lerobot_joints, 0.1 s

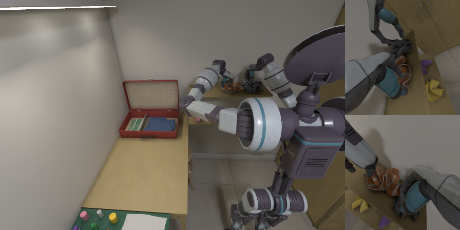R joints 65 12 -29 96 23 -101 26, 787 -45 479, 10 1 -100, 99 12 10, 37, tips 22 29 153, 30 87 155, 5 87 155. L joints 74 36 -49 88 75 -75 -33, 797 142 430, 27 9 -96, -37 93 -2, 15, tips 22 -33 153, 23 -83 155, 9 -54 93. Torso joints 570. Base. Camera -593 490 1056, 82 9 -56, 7 -100 -6
{"right_j1.pos": 64.8, "right_j2.pos": 12.3, "right_j3.pos": -29.4, "right_j4.pos": 95.8, "right_j5.pos": 22.8, "right_j6.pos": -101.2, "right_j7.pos": 26.5, "right_grip.pos": 31, "right_thumb_x.pos": 21.6, "right_thumb_y.pos": 29.3, "right_thumb_z.pos": 153.5, "right_index_x.pos": 29.6, "right_index_y.pos": 86.6, "right_index_z.pos": 154.6, "right_middle_x.pos": 5.5, "right_middle_y.pos": 87.0, "right_middle_z.pos": 154.7, "left_j1.pos": 74.1, "left_j2.pos": 36.3, "left_j3.pos": -48.9, "left_j4.pos": 87.6, "left_j5.pos": 74.7, "left_j6.pos": -74.6, "left_j7.pos": -33.4, "left_grip.pos": 13, "left_thumb_x.pos": 21.8, "left_thumb_y.pos": -32.8, "left_thumb_z.pos": 153.1, "left_index_x.pos": 23.0, "left_index_y.pos": -82.8, "left_index_z.pos": 155.0, "left_middle_x.pos": 8.8, "left_middle_y.pos": -54.4, "left_middle_z.pos": 93.2, "t1.pos": 569.8, "forward.pos": 0.0, "left.pos": 0.0, "turn_left.pos": 0.0}

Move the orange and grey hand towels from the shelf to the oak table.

{"right_j1.pos": 64.8, "right_j2.pos": 12.3, "right_j3.pos": -29.4, "right_j4.pos": 95.8, "right_j5.pos": 22.8, "right_j6.pos": -101.2, "right_j7.pos": 26.5, "right_grip.pos": 31, "right_thumb_x.pos": 21.7, "right_thumb_y.pos": 28.9, "right_thumb_z.pos": 153.6, "right_index_x.pos": 29.6, "right_index_y.pos": 86.6, "right_index_z.pos": 154.2, "right_middle_x.pos": 5.5, "right_middle_y.pos": 86.9, "right_middle_z.pos": 154.7, "left_j1.pos": 73.3, "left_j2.pos": 36.1, "left_j3.pos": -48.5, "left_j4.pos": 87.0, "left_j5.pos": 77.4, "left_j6.pos": -73.4, "left_j7.pos": -43.5, "left_grip.pos": 10, "left_thumb_x.pos": 21.3, "left_thumb_y.pos": -34.1, "left_thumb_z.pos": 152.6, "left_index_x.pos": 22.9, "left_index_y.pos": -79.6, "left_index_z.pos": 154.5, "left_middle_x.pos": 8.8, "left_middle_y.pos": -54.5, "left_middle_z.pos": 92.6, "t1.pos": 569.8, "forward.pos": 0.0, "left.pos": 0.1, "turn_left.pos": 0.0}
